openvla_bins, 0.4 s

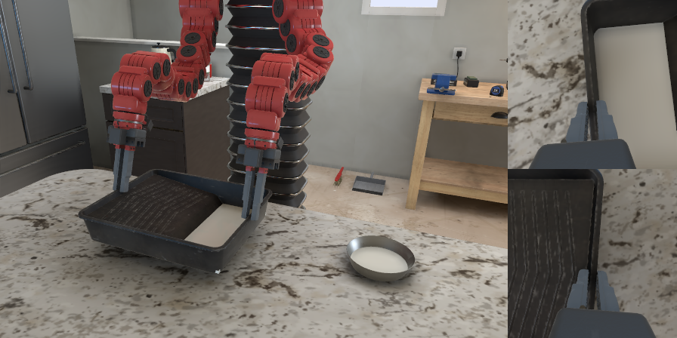R -312 40 950, -13 99 6, -92 -15 36, 9. L -7 91 833, -14 99 7, -92 -16 35, 9. Camera 507, 1 -92 -38

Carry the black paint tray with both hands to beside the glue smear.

147 128 129 128 128 128 0 148 128 129 128 130 128 0
